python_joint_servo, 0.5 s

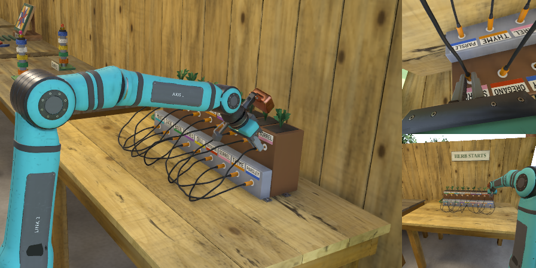R joints -12 3 99 -7 37 9, 814 146 989, 65 7 -76, -11 99 0, 12. Base. Camera -48 -1141 1547, 43 84 -32, 90 -44 5
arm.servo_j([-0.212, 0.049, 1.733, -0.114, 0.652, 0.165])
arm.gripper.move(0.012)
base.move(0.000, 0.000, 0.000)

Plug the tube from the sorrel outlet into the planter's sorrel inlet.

arm.servo_j([-0.206, 0.075, 1.717, -0.107, 0.607, 0.152])
arm.gripper.move(0.000)
